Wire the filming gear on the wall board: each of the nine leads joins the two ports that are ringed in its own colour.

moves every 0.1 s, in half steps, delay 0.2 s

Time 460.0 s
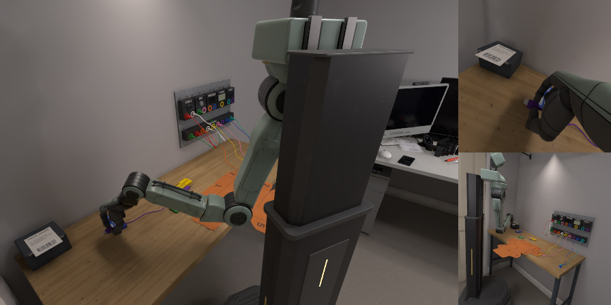C527 R394659409482596479423500564006t523540628i526573630m509555573r486552566e509640410

R514402515480494514500t503523486i506476484
R514402515478496516500t503526485i505474482
R514404517478496516500r500499501
R514406520480496514500t503526484
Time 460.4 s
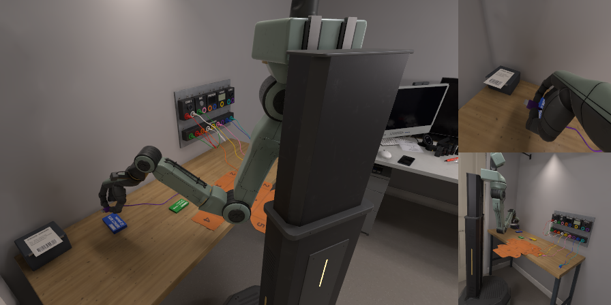C527 R396637412472589464421500561005t523539628i524573630m509554575r486552566e507640413

R514406520480498514500
R516406522480498514500
R517406523480498514500
R516406524480498514500
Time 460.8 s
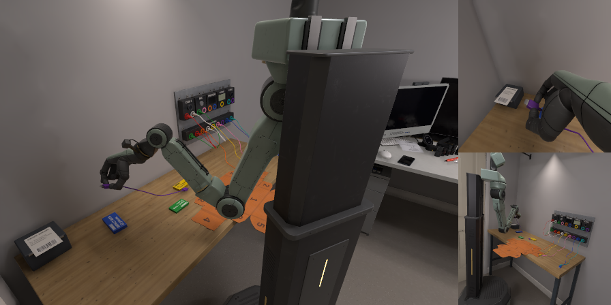C527 R399616415463579451420500559005t523539628i524573630m509554575r486552567e502637419

R516406524480498514500
R516408524480498514500
R514408523480498514500
R516406524480498514500
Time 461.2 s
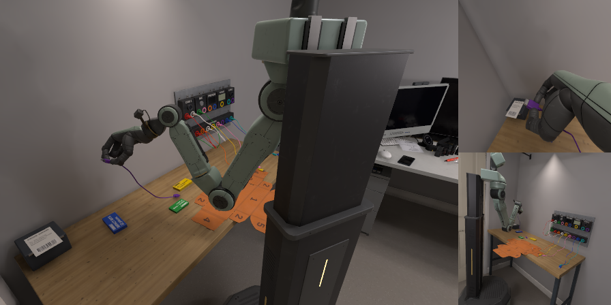C527 R403594420456566439419500559005t523539628i524573630m509554575r486552567e495633427

R520410528480498514500t503524486i506475483
R525416532480498514500t503520488i505478485m500501499r500501499
R526434534482500511500t502516491i504482489m500501498r500501498
R528454535486500509500t501512493i503486491
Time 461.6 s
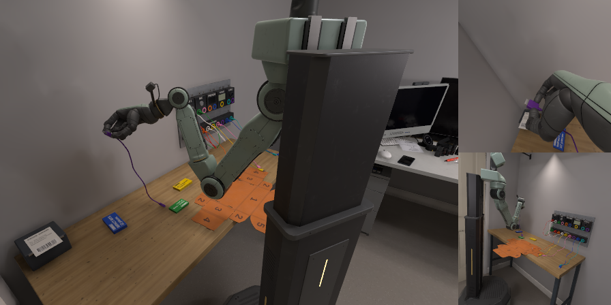C527 R407573426450550430418500558005t523539628i524573630m509554575r486552567e489627438

R531478535491502508500t500510495i502488493m499500500
R534494537493504505500m500499501r500500501
R539500544493504505500m500499502
R543500551493504505500
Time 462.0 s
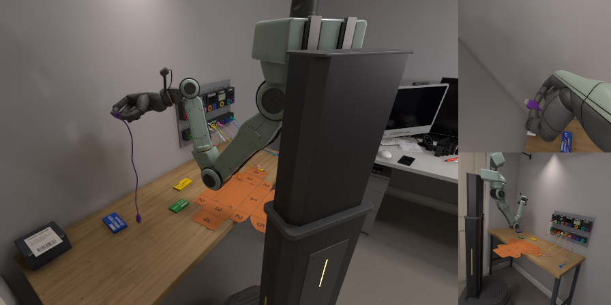C527 R413564433446540426419500559006t523538628i524573630m508555574r486552565e493627445

R551502557492504506500
R557502563492504506500
R563500568492506506500t501512495i503487493
R567500572492508506500t501515493i503484491r500499501
